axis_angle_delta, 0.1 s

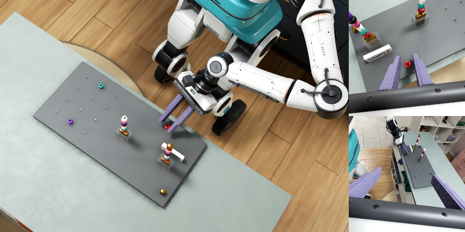R 365 -299 387, 21 80 -57, 98 -18 10, 128. L 491 176 46, 60 -9 -80, -15 -99 0, 31. Camera 961 460 1344, -35 -20 -91, -69 72 11

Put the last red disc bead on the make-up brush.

right position: 0.0 0.0 0.0
left position: 0.0 0.0 -1.0
